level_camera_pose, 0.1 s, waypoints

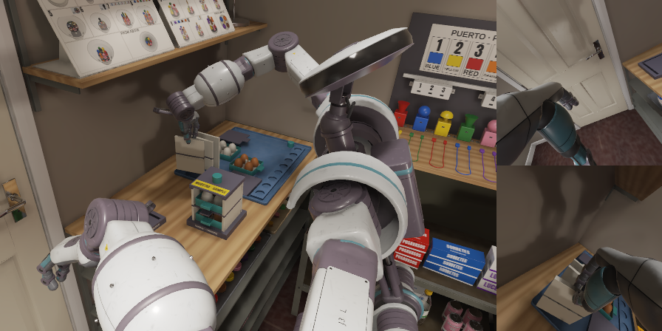R -214 715 1421, 1 99 15, 23 -14 96, 5, tips 21 45 153, 29 69 155, 6 70 155. L -304 627 533, -1 100 0, 96 1 -29, 119, tips 22 14 152, 30 -130 154, 6 -130 154. Base. Camera 931, 3 51 86, 100 -5 0
R447679605501599515523486596005t500500500i500500500m500500500 L424657383499600500596501471119t500500500i500500500m500500500 B500500500

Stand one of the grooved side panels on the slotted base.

R444678600496599516507485599000t502519493i500487495m500494497 L424657384500600500596500471119 B500499500
